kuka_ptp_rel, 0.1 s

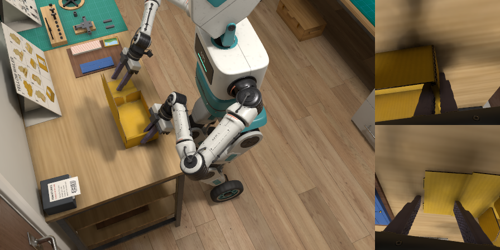R joints 70 67 -91 128 40 -60 70, 475 -236 19, 57 11 -82, -10 99 7, 70. L joints 72 33 -96 131 32 -98 103, 432 108 30, 60 6 -80, -10 100 0, 9. Torso joints 315. Base. Camera 552 903 1424, -20 -49 -85, -95 30 5

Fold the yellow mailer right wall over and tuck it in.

R: PTP_REL {A1 -0.08, A2 -0.52, A3 0.07, A4 0.09, A5 -0.24, A6 -0.49, A7 0.43}
R: GRIP(70.0)
L: GRIP(0.0)
